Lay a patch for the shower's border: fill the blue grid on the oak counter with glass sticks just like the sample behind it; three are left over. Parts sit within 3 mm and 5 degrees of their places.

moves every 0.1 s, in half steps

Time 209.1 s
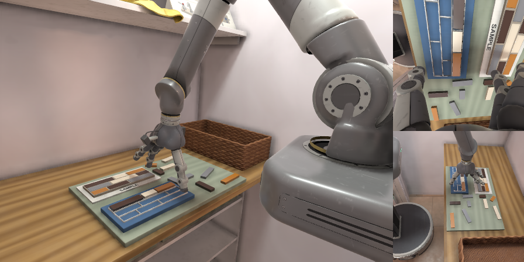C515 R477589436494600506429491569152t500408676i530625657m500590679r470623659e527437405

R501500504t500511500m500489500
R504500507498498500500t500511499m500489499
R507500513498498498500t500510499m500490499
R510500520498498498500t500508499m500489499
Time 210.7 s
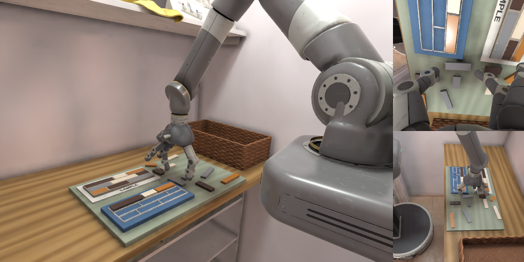C515 R486594454499600500422499563082t500443676i530625657m500548678r470621660e533445419

Rt500504499i500499500m500503500r500505496
Ri500499500
Rt500503500i500501499r500503497
hold
hold
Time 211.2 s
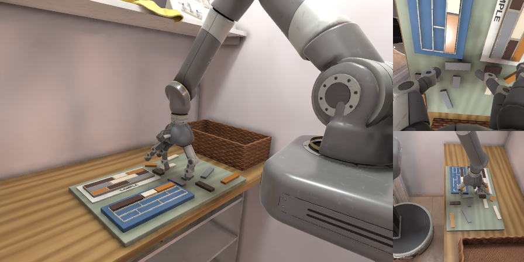C515 R486594454499600500422499563080t500447676i530625657m500550678r470625657e533444419

hold
R502514500
R502528500
R500532500
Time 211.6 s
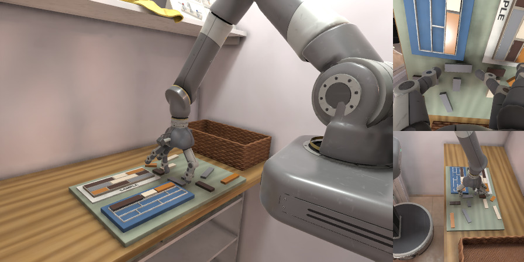C515 R486598454499600500422499563079t500448676i530625657m500550678r470625657e532446420

R500528500
R500522500
R500514500e502510512
R500506500e506506509
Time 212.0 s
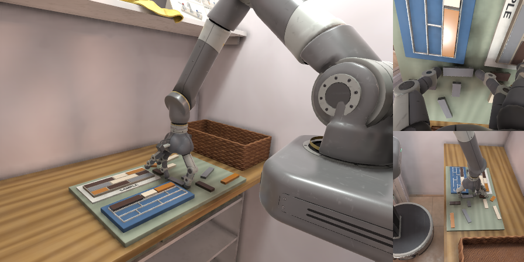C515 R486602454499600500422499563079t500448676i530625657m500550678r470625657e530450422

Re503502504
hold
Rt500504500m500496500
Rt500505500m500495500
hold
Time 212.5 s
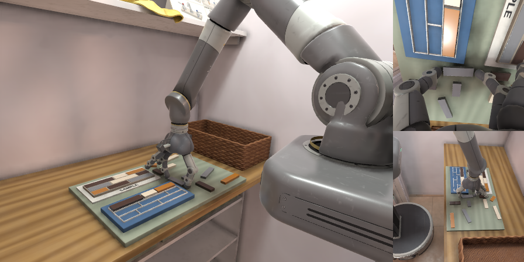C515 R486602454499600500422499563076t500449676i530625657m500548678r470625657e531450423

Rt500505500m500495500
Rt500505500m500495500
Rt500505500m500495500
Rt500505500
Rt500502500m500497500r500499501
Rt500506499i500496504m500491499r500495504
Rt500510499i500493506m500485498r500493506
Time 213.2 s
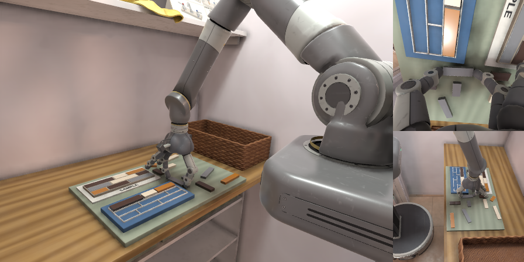C515 R486602454500600500422499563069t500452676i530624657m500544678r470624658e531450423

Rt500511498i500493506m500485497r500492506
Rt500512498i500492506m500484497r500492506
Ri500492506r500492506
Ri500492506r500492505
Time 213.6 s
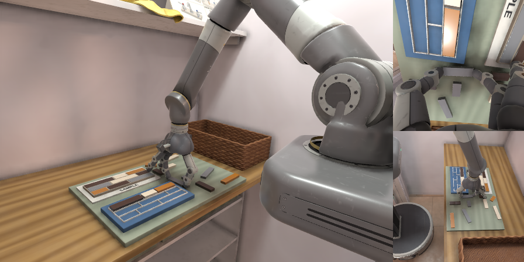C515 R486602454500600500422499563067t500453676i530615665m500543678r470614665e531450423

Ri500492505r500492505
R500500500i500492505r500492505
R500494500i500492505r500492505
R502484498i500492505r500492505
